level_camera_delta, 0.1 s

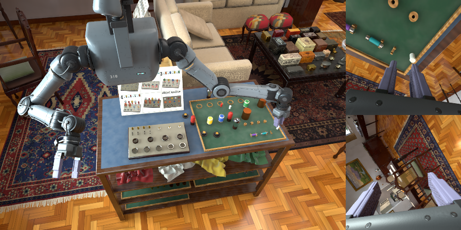R -426 885 456, -6 47 -88, 31 85 43, 94. L 644 1121 924, 10 98 -14, 85 -1 52, 28. Base. Camera 2030, 0 75 66, 100 0 0

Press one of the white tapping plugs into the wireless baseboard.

R500500500 L514506509495487498500 B500500500
